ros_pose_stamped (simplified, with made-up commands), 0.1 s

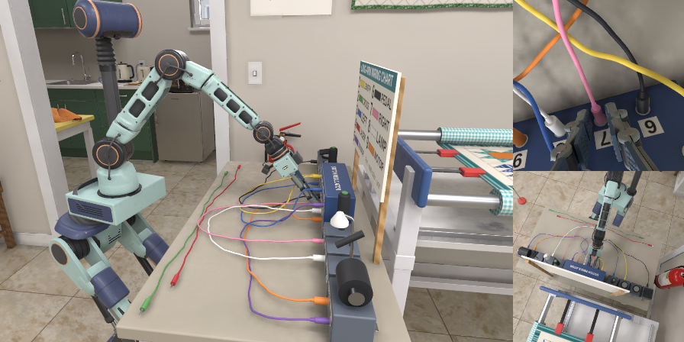R 676 209 55, 58 15 -80, -25 97 0, 21. Base. Camera 918 -838 548, -37 86 -35, 92 39 0
pose: {position: {x: 0.6764, y: 0.2094, z: 0.0554}, orientation: {x: -0.118, y: 0.942, z: 0.041, w: 0.312}}
gripper: {position: 0.0209}
base: {forward: 0.0000, left: 0.0000, turn_left: 0.000}

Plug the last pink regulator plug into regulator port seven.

pose: {position: {x: 0.6694, y: 0.2074, z: 0.0684}, orientation: {x: -0.118, y: 0.942, z: 0.041, w: 0.312}}
gripper: {position: 0.0211}
base: {forward: 0.0002, left: 0.0000, turn_left: 0.000}
